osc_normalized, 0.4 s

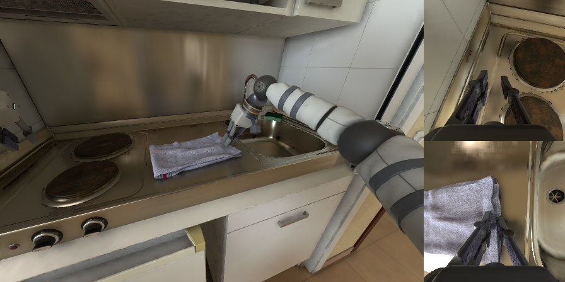R 608 -268 931, 36 29 -89, 5 -95 -29, 12. L 649 337 1016, 55 16 -82, 27 -96 -1, 26. Camera 132 -30 1197, 84 -29 -45, -33 -94 0

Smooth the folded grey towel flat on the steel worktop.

[0.248, 0.019, 0.145, 0.065, -0.178, -0.059, 0.80, 0.000, 0.000, 0.000, 0.000, 0.000, 0.000, 0.56]
